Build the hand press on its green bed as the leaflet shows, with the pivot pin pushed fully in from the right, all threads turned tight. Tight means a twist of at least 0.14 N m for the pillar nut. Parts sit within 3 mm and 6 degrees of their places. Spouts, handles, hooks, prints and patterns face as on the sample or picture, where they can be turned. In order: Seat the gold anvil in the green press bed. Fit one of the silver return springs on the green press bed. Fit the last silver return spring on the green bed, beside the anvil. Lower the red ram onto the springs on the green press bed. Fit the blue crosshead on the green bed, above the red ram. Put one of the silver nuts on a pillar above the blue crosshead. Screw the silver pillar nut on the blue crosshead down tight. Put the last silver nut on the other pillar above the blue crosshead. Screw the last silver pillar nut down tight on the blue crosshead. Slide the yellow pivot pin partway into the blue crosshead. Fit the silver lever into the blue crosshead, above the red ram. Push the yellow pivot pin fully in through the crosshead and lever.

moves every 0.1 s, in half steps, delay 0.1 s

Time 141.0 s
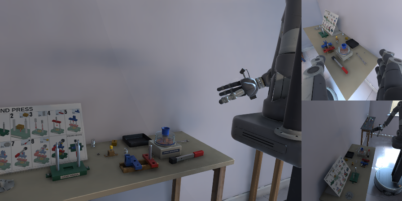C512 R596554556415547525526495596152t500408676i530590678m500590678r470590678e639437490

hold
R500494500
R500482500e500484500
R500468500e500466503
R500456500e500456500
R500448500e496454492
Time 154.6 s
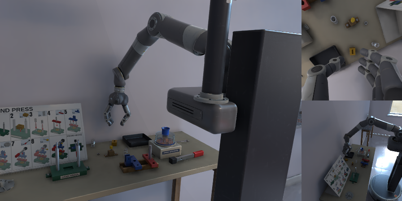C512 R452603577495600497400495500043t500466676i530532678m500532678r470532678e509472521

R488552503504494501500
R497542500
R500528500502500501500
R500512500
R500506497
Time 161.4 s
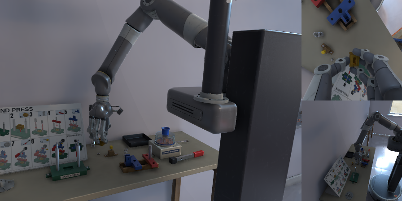C512 R445602511499600495473495404023t500484674i530510676m500530679r470505673e501453503

R493486425499466502500t500518493i500502501
R490488426498466499500m500464485
R491492428498466499500t500517493
R482498434500466500500
R472506440500464500500m500467486r500501500
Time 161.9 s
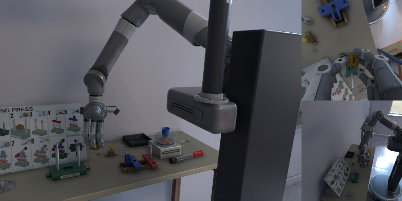C512 R442600491500600495506495400023t500482675i530512677m500529679r470505673e498449496

R463516445498464499500t500517493i500501500r500502501
R453528453499466502500m500467487
R441540462499466502500
R434548471500466500500
R437550491500474500500
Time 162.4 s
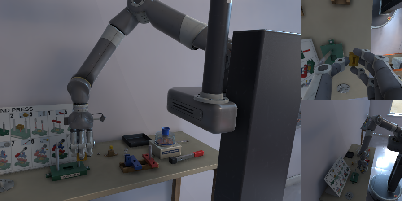C512 R429607478502600495539494408023t500482675i530512676m500529679r470507674e489458491

R446548512499484502500
R462540531500492503500
R475534541
R481524536
R487518525
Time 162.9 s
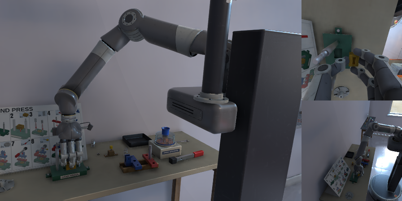C512 R417619483503600495549494413023t500482675i530512677m500529679r470507674e481476493

R493508512
R499500504
hold
R500498503
hold
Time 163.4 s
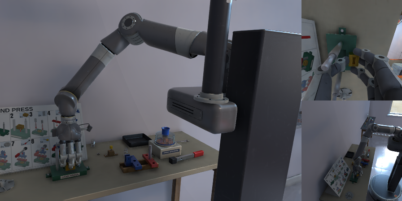C512 R416621486502600495549495413023t500482675i530512677m500529679r470507674e481479494

hold
hold
R496500509
R489502522501502498500
R487504528500502497500t500516493i500502501
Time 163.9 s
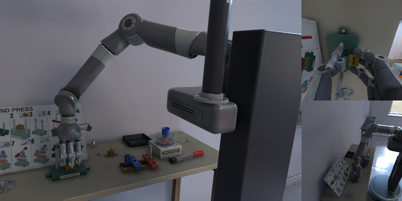C512 R415621488502600495548495413023t500482675i530512677m500529679r470507674e481480494

R485504526500502497500
R485504526
R486504522501500498500
R491506516
R495510506t500517493i500499500m500468487r500499500
